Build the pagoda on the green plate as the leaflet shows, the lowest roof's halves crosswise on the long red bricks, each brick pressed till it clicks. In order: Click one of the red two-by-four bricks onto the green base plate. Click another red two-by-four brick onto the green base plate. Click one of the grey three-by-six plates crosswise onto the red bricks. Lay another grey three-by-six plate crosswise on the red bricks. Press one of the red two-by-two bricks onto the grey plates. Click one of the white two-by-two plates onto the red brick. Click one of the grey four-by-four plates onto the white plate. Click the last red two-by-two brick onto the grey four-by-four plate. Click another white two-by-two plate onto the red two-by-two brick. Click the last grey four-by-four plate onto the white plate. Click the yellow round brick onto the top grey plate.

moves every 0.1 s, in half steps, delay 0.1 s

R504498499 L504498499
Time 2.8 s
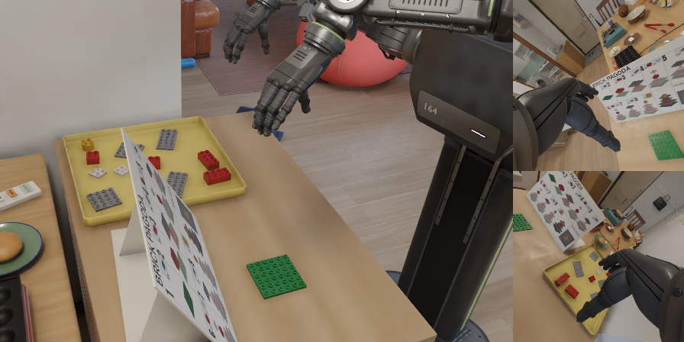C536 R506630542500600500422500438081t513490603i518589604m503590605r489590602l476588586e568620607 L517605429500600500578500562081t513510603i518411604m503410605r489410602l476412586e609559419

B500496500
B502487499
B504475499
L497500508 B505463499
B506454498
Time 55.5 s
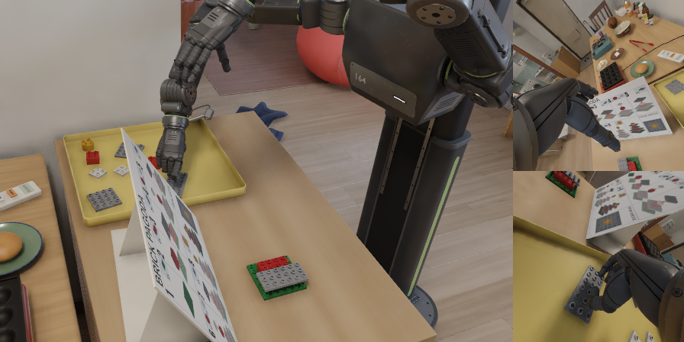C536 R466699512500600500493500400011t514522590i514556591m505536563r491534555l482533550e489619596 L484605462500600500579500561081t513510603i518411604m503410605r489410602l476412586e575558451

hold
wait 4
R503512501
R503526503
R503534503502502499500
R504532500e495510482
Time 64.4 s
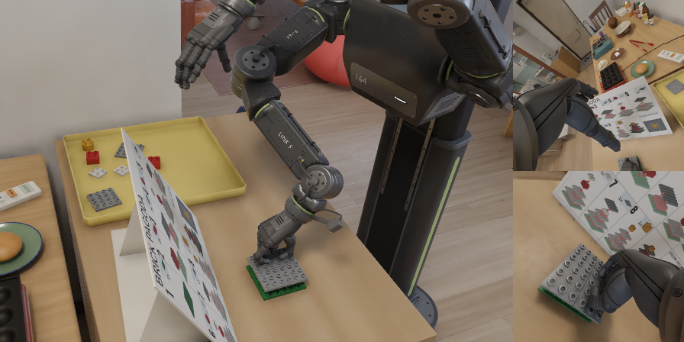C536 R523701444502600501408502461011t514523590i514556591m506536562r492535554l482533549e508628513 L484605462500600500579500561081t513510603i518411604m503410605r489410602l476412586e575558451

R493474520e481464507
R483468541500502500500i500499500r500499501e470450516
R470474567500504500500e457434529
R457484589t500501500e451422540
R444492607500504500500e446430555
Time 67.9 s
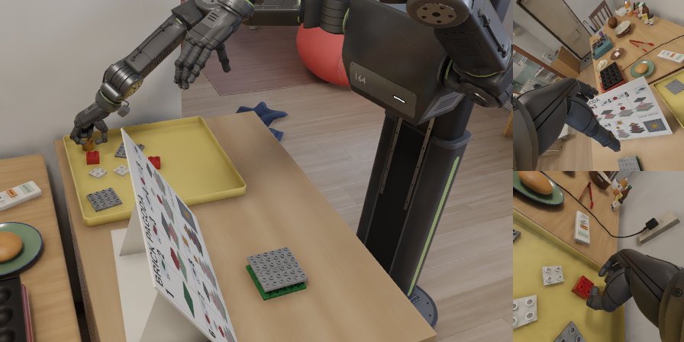C536 R408696535501600500402501478011t514523591i514557592m506536562r492534555l482533550e484615580 L484606462500600500579500561081t513510603i518411604m503410605r489410602l476412586e575558451

hold
hold
hold
R506496498
R505496496
hold
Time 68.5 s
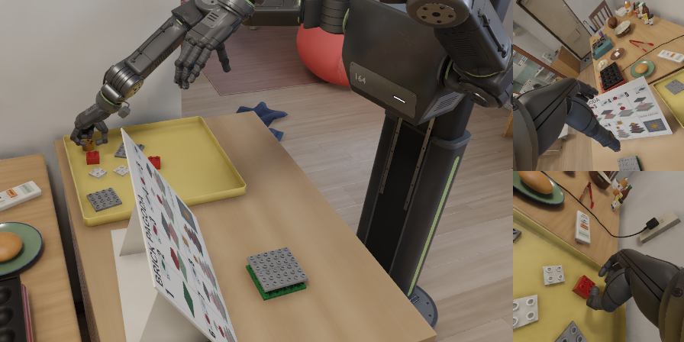C536 R409696534501600500402501478011t514523591i514557592m506536562r492534555l482533550e484616580 L484605462500600500579500561081t513510603i518411604m503410605r489410602l476412586e575558451

hold
hold
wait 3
R504512500
R504526500
R504534500
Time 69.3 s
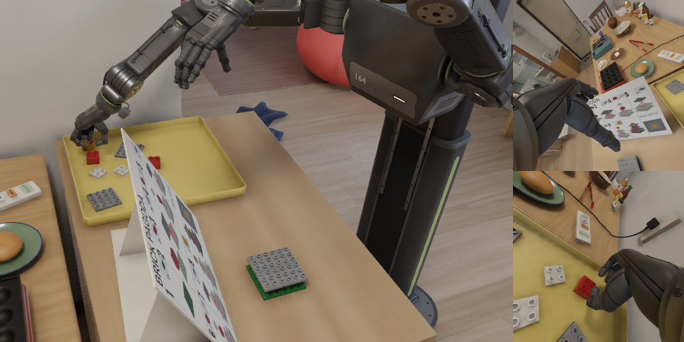C536 R409697534500600500402501478011t514523591i514557592m506536562r492534555l482533550e484616580 L484605462500600500579500561081t513510603i518411604m503410605r489410602l476412586e575558451

R504532500501500502500
R504524500
R504518500
hold
hold
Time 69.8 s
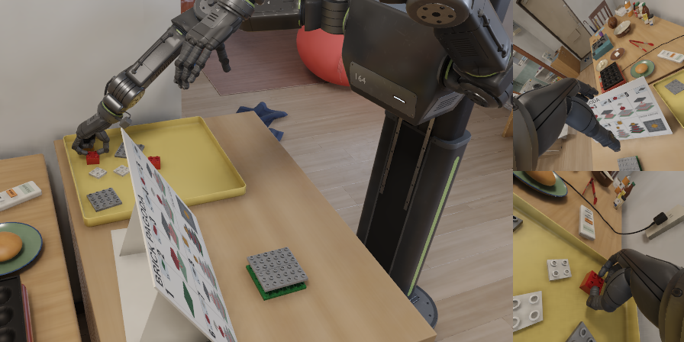C536 R409703534500600500402500478011t514523591i514557591m506536562r492534555l482533550e484620577 L484605462500600500579500561081t513510603i518411604m503410605r489410602l476412586e575558451

hold
R504500500t500502499i500497500
Rt500504500i500495501
hold
Rt500503500i500496500
Rt500498500i500497500
Rt501500499i501497499m500500499r500500499l500500499
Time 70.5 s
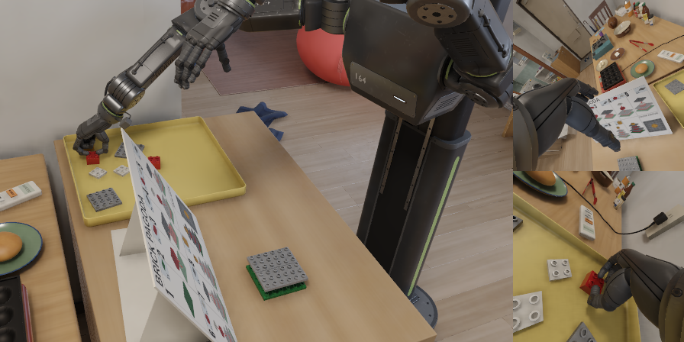C536 R409703534500600500402500478007t514525591i515553592m506536562r492534555l482533550e484620577 L484605462500600500579500561081t513510603i518411604m503410605r489410602l476412586e575558451

Rm500500498r500500498l500500498
Rt500503498m500500497r500500497
Rt500503499l500500498
Ri500498499m500500498r500500498l500500498
Rm500500498r500501498
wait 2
R504490500
R504478500
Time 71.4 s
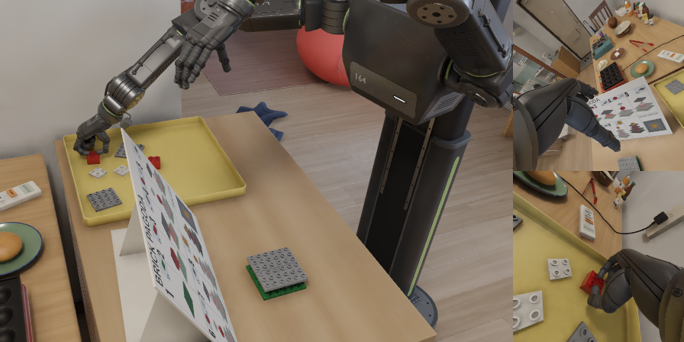C536 R409703534500600500402500478007t514525590i515552591m506536558r492534551l482533547e484620577 L484605462500600500579500561081t513510603i518411604m503410605r489410602l476412586e575558451

R508456499500498500500
R516440496e502460527
R549444488500496500500
R585462481
R616480473500496500500
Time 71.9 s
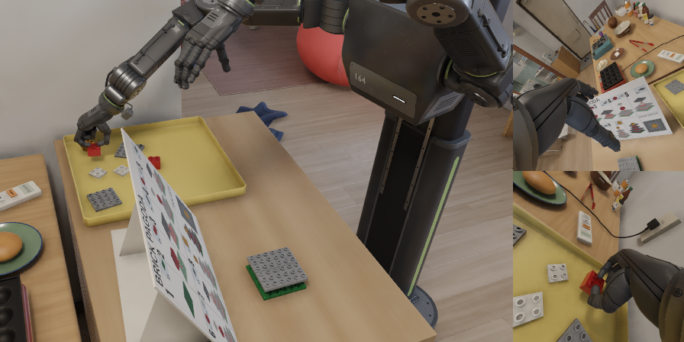C536 R411696534500600500403500477007t514525590i515552591m506536558r492535551l482533547e484614582 L484605462500600500579500561081t513510603i518411604m503410605r489410602l476412586e575558451

R631488467500496500500
R636490459
R639492454499496498500e505492519
R637494448499496498500
R635494445499494498500
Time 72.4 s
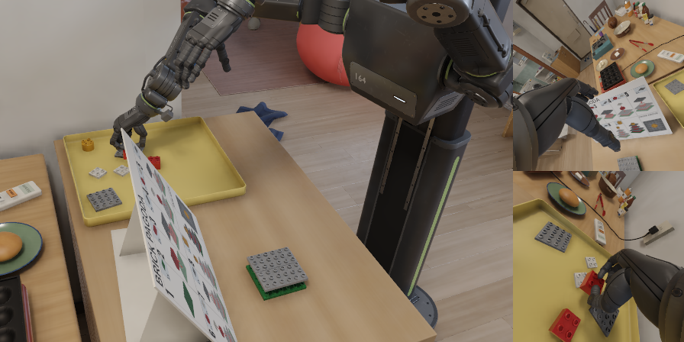C536 R437693526499600500403499475007t514525590i515552591m506536558r492535551l482533547e487611593 L484605463500600500579500561081t513510603i518411604m503410605r489410602l476412586e575558451

R633494439
R631494433499496498500
R627494428499496498500e484504440
R623494424500494500500
R619494419
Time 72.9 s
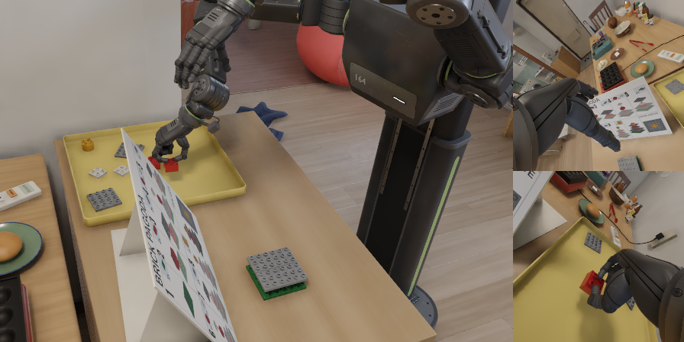C536 R464691513500600500404500472007t514525590i515552591m506536558r492535551l482533547e485612587 L484605463500600500579500561081t513510603i518411604m503410605r489410602l476412586e575559451

R617494413502496499500e487516394
R613494410501496497500e493504379
R609492405499496498500e501480356
R604492401500496500500e513460341
R600492398500496500500e531448332
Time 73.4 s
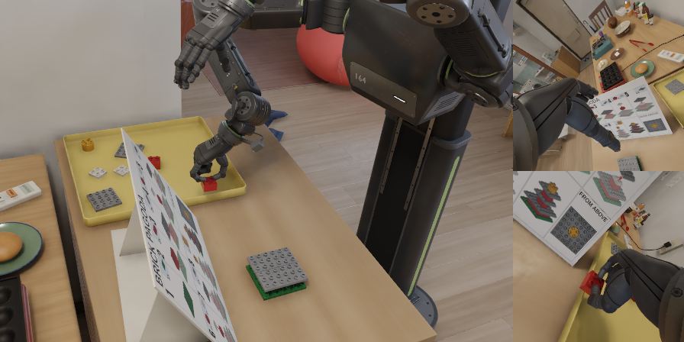C536 R488690495500600500405500469007t514525590i515552591m506536558r492535551l482533547e483613564 L484606462500600500579500561081t513510603i518411604m503410605r489410602l476412586e575558451

R594492394500496500500e550444332
R589492391500496500500e563456344
R585494386500496500500e567480366
R582492383500494500500e569502384
R577494381e574510395
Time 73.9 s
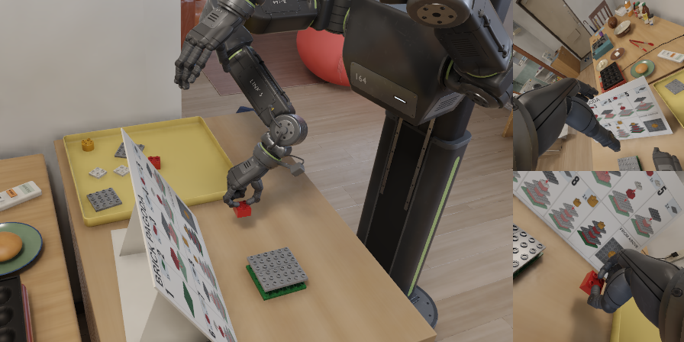C536 R507689472500600500406500466007t514525590i515552591m506536558r492535551l482533547e492604530 L484605462500600500579500561081t513510603i518411604m503410605r489410602l476412586e575558451

R572494381500494500500e569528412
R564496388e562550432
R554500400497496499500e550568451
R539510423497496499500e539570468
R525520448e532562477
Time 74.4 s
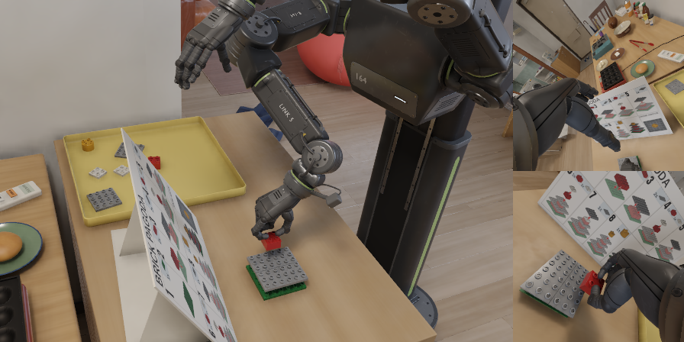C536 R522688447500600501407500463007t514525590i515552591m506536558r492535551l482533547e506610512 L484605462500600500579500561081t513510603i518411604m503410605r489410602l476412586e575558451

R511524472e518544491
R505522490e508532499
hold
hold
hold
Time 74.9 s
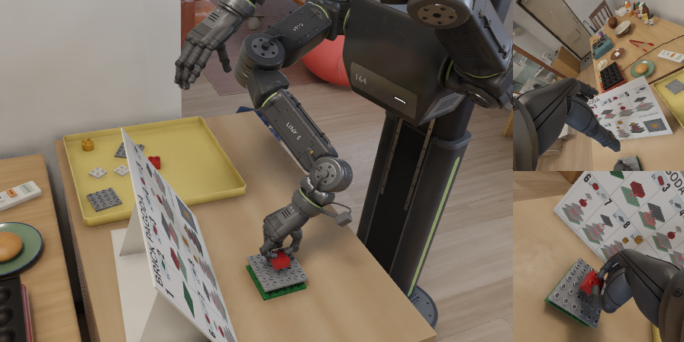C536 R525693440500600501408500462007t514525590i515552591m506536558r492535551l482533547e511619509 L484605462500600500579500561081t513510603i518411604m503410605r489410602l476412586e575558451

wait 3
R499500503
R497500503
hold
hold
R501500502
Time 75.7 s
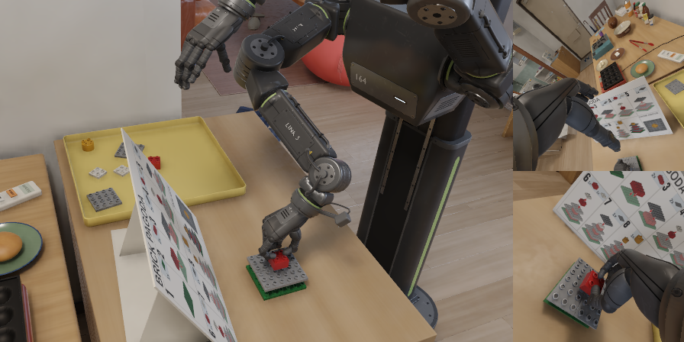C536 R524693440500600500408500462007t514525590i515552591m506536558r492535551l482533547e510620509 L484605462500600500579500561081t513510603i518411604m503410605r489410602l476412586e575558451

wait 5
R504502505500498500500
R507506506
R504508505
R501508504
R497508503e501516502
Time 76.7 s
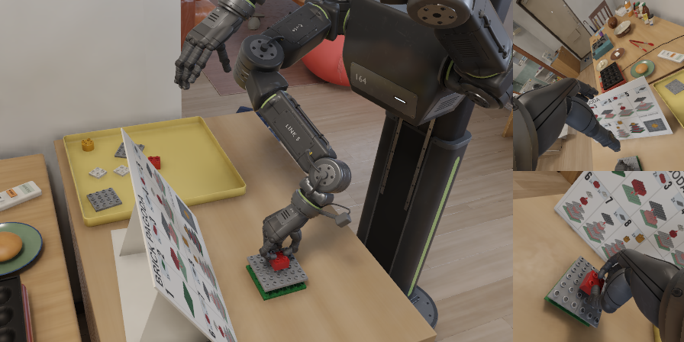C536 R525694440500600500408500461007t514525590i515552591m506536558r492535551l482533547e510620509 L484605462500600500579500561081t513510603i518411604m503410605r489410602l476412586e575558451

R495510504e497518508
R496512501e501524504
R501514502
R503518501
R503522501
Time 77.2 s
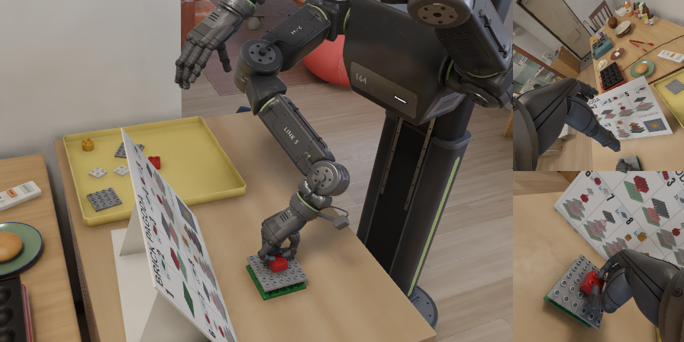C536 R524696440500600500408500461007t514525590i515552591m506536558r492535551l482533547e510623510 L484605462500600500579500561081t513510603i518411604m503410605r489410602l476412586e575558451

R503520501
hold
hold
R501508502
R501500502i500497501
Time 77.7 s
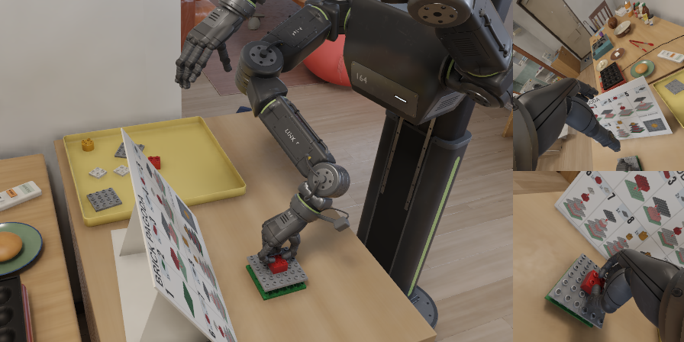C536 R525697440500600500408500461007t514525589i515553590m506536558r492535551l482533547e510624510 L484605463500600500579500561081t513510603i518411604m503410605r489410602l476412586e575558451

R501498502t500500501i500498501m500500501r500500501
R501496502t500499501i499502501m500500503r500499502l500500501
R501490502t500498501i499504501m500500505r500499504l500500502e500486496
R500482504t500498500l500500502e497478497
R494472519500504500500t500498500r500500502e489460500
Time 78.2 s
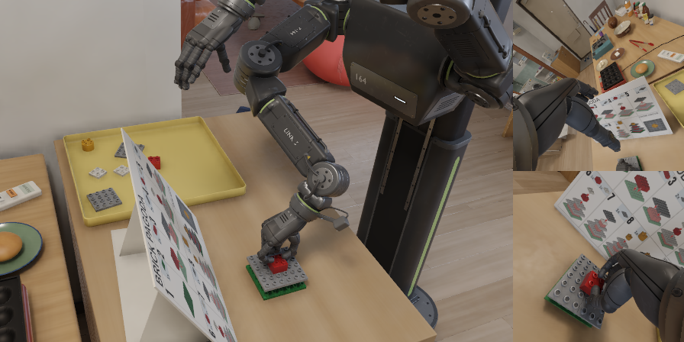C536 R524696440500600500408500461009t514524591i515555591m506536561r492534554l482533548e510624510 L484606462500600500579500561081t513510603i518411604m503410605r489410602l476412586e575558451

R485470540500510500500i500501500r500500501l500500501e476448511
R468476568500516500500e465438522
R455486590500520500500l501500501e460428530
R442494607500522500500e459424539 Le498504501
R434498615503524501500e453436552
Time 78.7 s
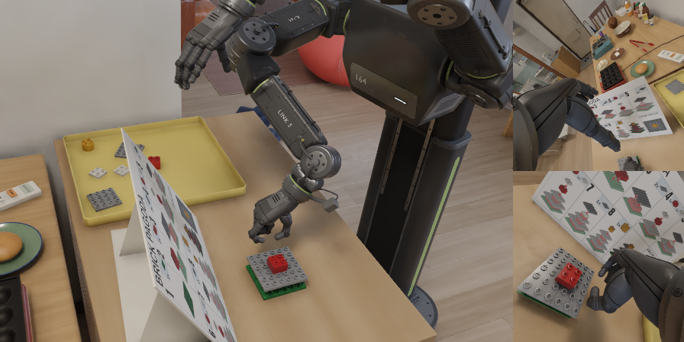C536 R519692452500600499405500469011t514522590i514556591m506536563r492533555l482533549e505613513 L484605462500600500579500561081t513510603i518411604m503410605r489410602l476412586e575558451

R429500617503524501500e448460565
R424502614502524499500e447476574
R420504610502524499500e450470577
R414504607502524499500e460464571
R410502602503524501500e464466574
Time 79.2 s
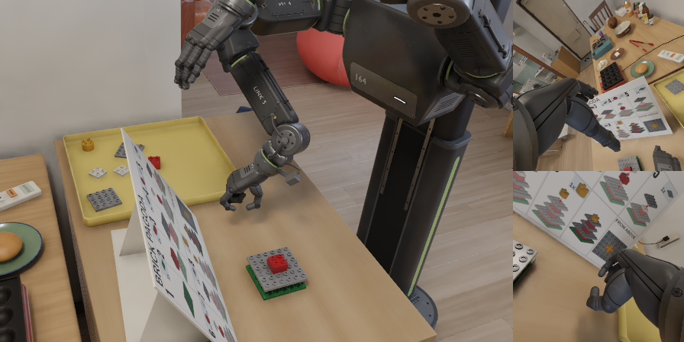C536 R503692475500600500401500486011t514522590i514556591m506536563r492533555l482533550e494603527 L484605462500600500579500561081t513510603i518411604m503410605r489410602l476412586e575558451

R405502598501524502500
R400502591501524502500
R396502586500524500500
R394502581500524500500
R390502576501524502500
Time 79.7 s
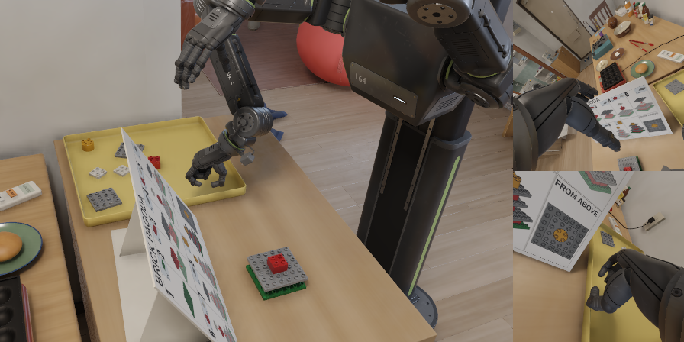C536 R482693495500600499400500503011t514522590i514556591m506536563r492533555l482533550e486598545 L484605462500600500579500561081t513510603i518411604m503410605r489410602l476412586e575558451

R387502569503524501500e482518584
R383502564503524501500e486532580
R381502558500524500500e490538574
R379502552501524502500e494538558
R377500547499524503500e497540542
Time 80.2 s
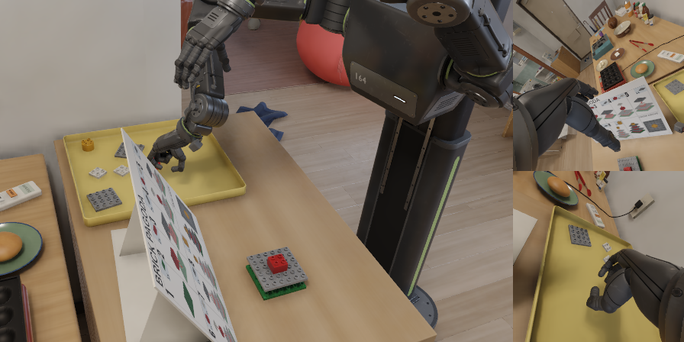C536 R457693510501600500402501521011t514522590i514556591m506536563r492533555l482533550e483602563 L484606462500600500579500561081t513510603i518411604m503410605r489410602l476412586e575558451

R374500541501524502500e497540520
R372500536501522502500
R372500529501522502500
R379498520499522503500e502546465
R392502515499524503500
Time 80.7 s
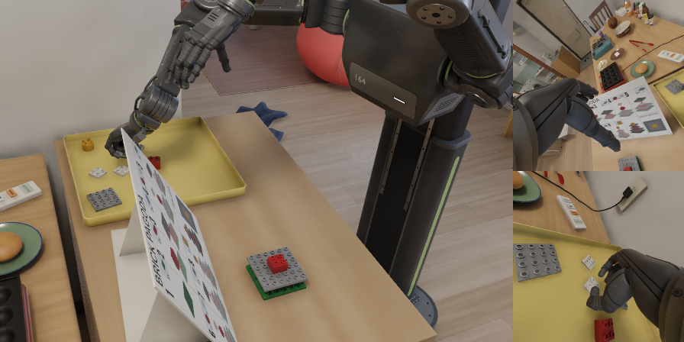C536 R430694518501600501407500537011t514522590i514556591m506536563r492533555l482533550e482610568 L484605462500600500579500561081t513510603i518411604m503410605r489410602l476412586e575558451

R418512510499520503500
R445520506499516503500
R472522500499510503500
R490518497
R500512496
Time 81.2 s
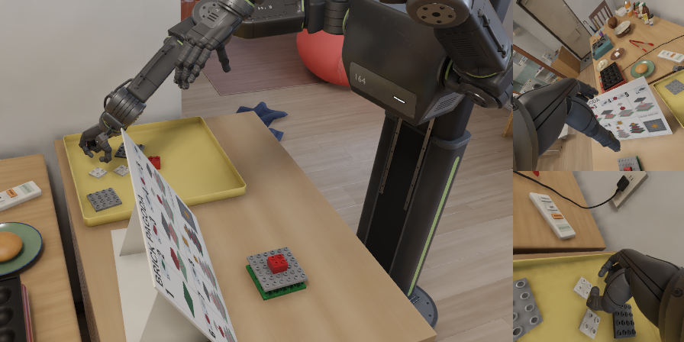C536 R415697521501600500413500549011t514522590i514556591m506536563r492533555l482533550e484619559 L484605462500600500579500561081t513510603i518411604m503410605r489410602l476412586e575558451

hold
hold
hold
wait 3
R506494498
hold
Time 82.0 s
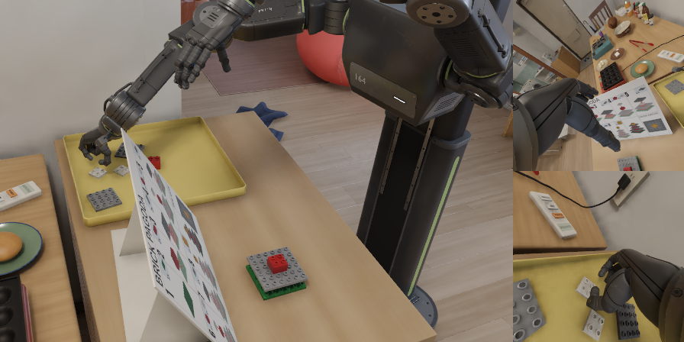C536 R415699520500600500413500549011t514522590i514556591m506536563r492533555l482533550e484620557 L484605462500600500579500561081t513510603i518411604m503410605r489410602l476412586e575558451

hold
hold
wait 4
R505516502
R505532502
R505540502
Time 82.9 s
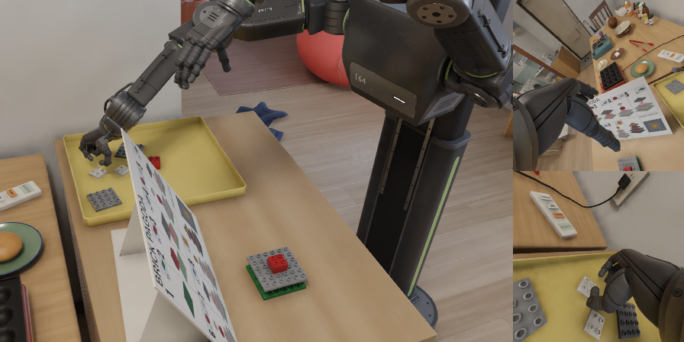C536 R415700520500600500413500549011t514522590i514556591m506536563r492533555l482533550e484620557 L484605462500600500579500561081t513510603i518411604m503410605r489410602l476412586e575558451

R504534500
R503524501
R503518501
hold
hold
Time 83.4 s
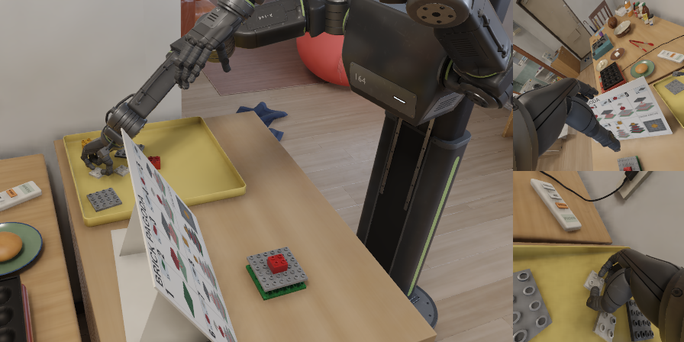C536 R415707520500600500413500549011t514522590i514556591m506536563r492533555l482533550e485626555 L484605462500600500579500561081t513510603i518411604m503410605r489410602l476412586e575558451

R504500500
Rt500503500i500498501
R504500500502500499500t500505500i500496501
hold
Ri500496500
Rt500498500i500499500
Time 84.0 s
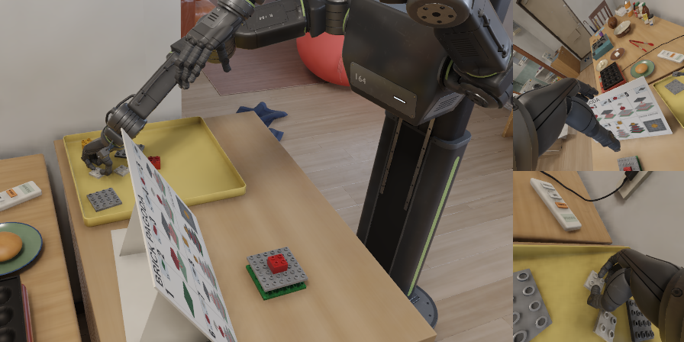C536 R415707520500600500413500549007t514525591i515553591m506536563r492533555l482533550e486626554 L484605462500600500579500561081t513510603i518411604m503410605r489410602l476412586e575558451

Rt500500499i500498499m500500498r500500499l500500499
Rm500500497r500500498l500500498
Rt500502499r500500497
Ri500498500m500500497l500500498
hold
Rm500500498r500501499
Rr500501499
hold
R504494500
R504486500
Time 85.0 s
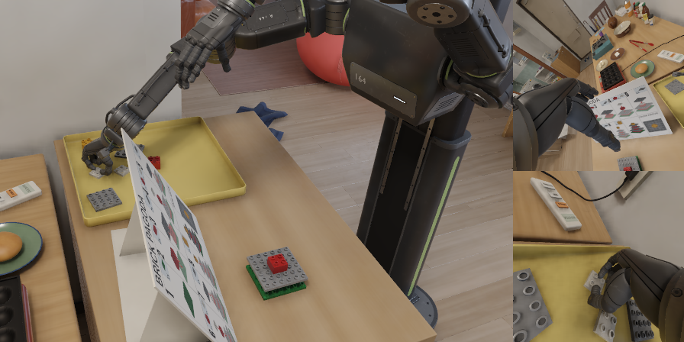C536 R415707520500600501413500549007t514525590i515553591m506536558r492534552l482533547e486626554 L484605462500600500579500561081t513510603i518411604m503410605r489410602l476412586e575558451

R506468500500496500500
R509446501500490500500
R531440497500480500500e485440551
R568450493500472500500
R604468486500468500500
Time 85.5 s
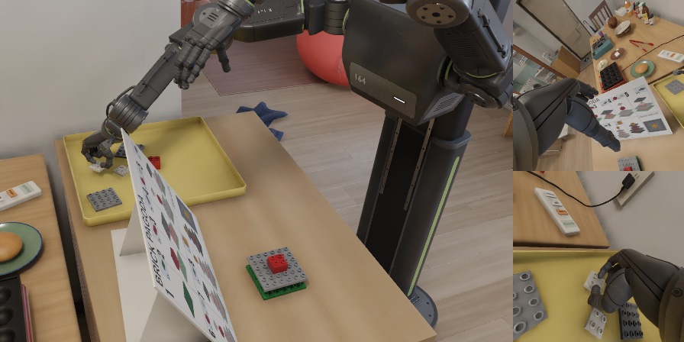C536 R417700520500600501410500545007t514525590i515552591m506536558r492534552l482533547e484620559 L484605462500600500579500561081t513510603i518411604m503410605r489410602l476412586e575558451

R627480480500466500500
R636486474499468498500
R640488468499468498500e500478528
R640488462499468498500e501482513 Le496506500
R637488456499470498500e499486498
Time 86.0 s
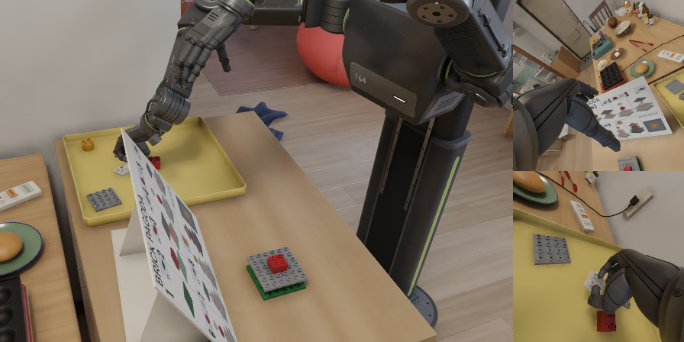C536 R441695515499600500403499522007t514525590i515552591m506536558r492534552l482533547e483611572 L484605462500600500579500561081t513510603i518411604m503410605r489410602l476412586e575558451

R635488451501470497500e499494479
R633486443501472497500e498494462
R628488437502472499500
R626488431500474500500e502500426
R623488424500474500500e507484405 Le497504499
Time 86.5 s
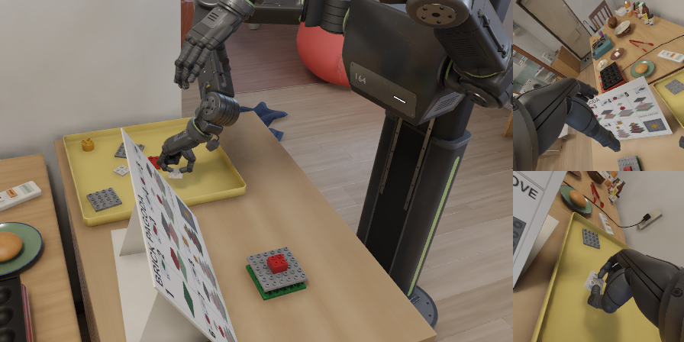C536 R468693505499600500400499501007t514525590i515552591m506536558r492534552l482533547e482609568 L484605462500600500579500561081t513510603i518411604m503410605r489410602l476412586e575558451

R619488419499476498500e518462378
R615486414499478498500e531450362
R609488410501480497500e543450360
R603488405502480499500e551462369
R597486399500480500500e553480386
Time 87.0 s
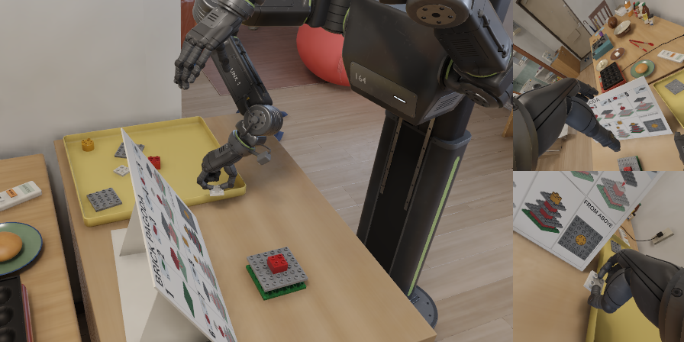C536 R493690487500600500401500484007t514525590i515552591m506536558r492534552l482533547e486602544 L484606462500600500579500561081t513510603i518411604m503410605r489410602l476412586e575558451

R593486394500482500500e555496398
R589486389500482500500e558510405
R583488387500484500500e561514413
R579492382499484498500e558536422
R570496386497486499500e549558439
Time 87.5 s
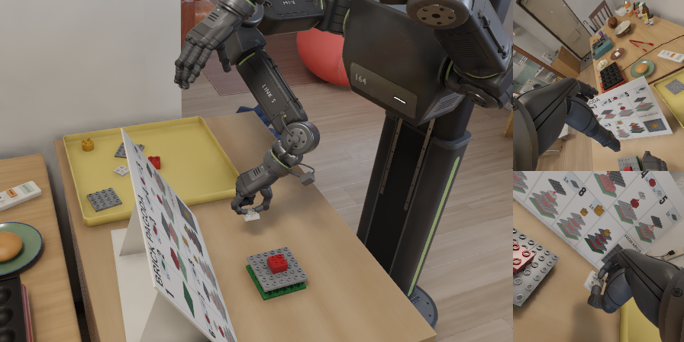C536 R512688464499600501404500471007t514525590i515552591m506536558r492534552l482533547e499601521 L484605462500600500579500561081t513510603i518411604m503410605r489410602l476412586e575558451

R560496394497488499500e545570451
R546504412498490501500e540576464
R532514437498492501500e531566475
R517522461498494501500e522554485
R508524482e511538496
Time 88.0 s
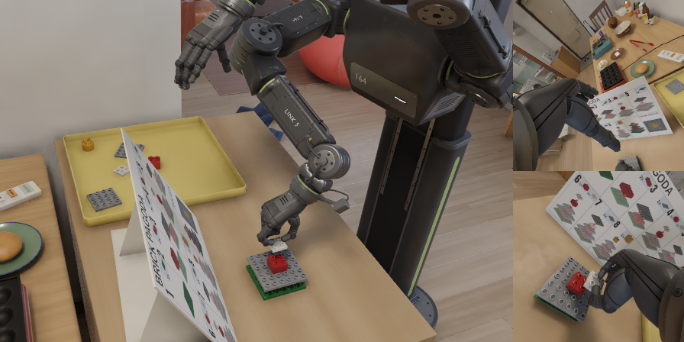C536 R524688443500600501407500463007t514525590i515552591m506536558r492534552l482533547e509613510 L484605462500600500579500561081t513510603i518411604m503410605r489410602l476412586e575558451

R502518495
R500510500
hold
hold
hold
